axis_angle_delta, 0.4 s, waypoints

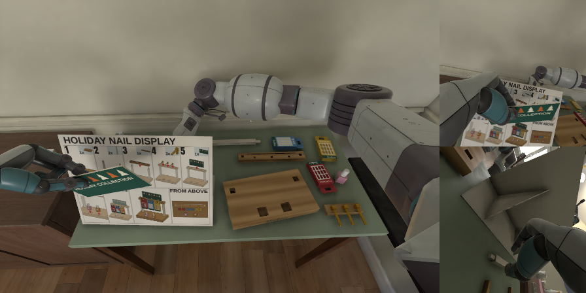R 704 -41 853, 26 58 -77, -82 55 14, 19, tips 21 31 153, 23 85 155, 9 54 93. L 511 165 1061, -14 -72 -68, -98 18 1, 0, tips 22 -51 153, 25 -69 154, 9 -56 79. Base. Camera 192 -30 1429, 60 -25 -76, -38 -92 0

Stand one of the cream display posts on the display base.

right position: 1.1 5.8 0.1; rotation: 0.23 -0.35 0.91 14.6; gripper: 1.8; thumb: -0.1 0.0 0.0; index: 0.0 0.0 0.0; middle: 0.0 0.0 -0.1
left position: 0.0 0.0 0.0; rotation: -0.99 -0.09 0.11 0.1; thumb: 0.2 -1.0 -0.3; index: 0.1 0.9 -0.3; middle: 0.0 0.1 0.0
base: 0.0 0.0 0.0
